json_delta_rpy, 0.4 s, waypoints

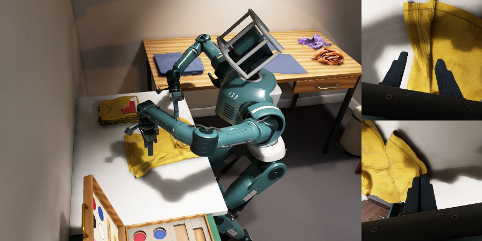R 290 -231 23, 1 55 -83, 0 -83 -55, 2. L 486 92 111, -1 3 -100, 13 -99 -3, 45. Base. Camera 617 1120 1100, -20 -76 -63, -97 22 4

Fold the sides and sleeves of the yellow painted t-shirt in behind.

{"right": {"position": {"x": 0.0, "y": 0.0, "z": 0.1}, "grip": 0.01}, "left": {"position": {"x": 25.9, "y": 27.2, "z": 0.4}, "rotation": {"roll": -0.3, "pitch": 0.0, "yaw": 2.7}}, "base": {"forward": -0.2, "left": 0.0, "turn_left": 0.0}}
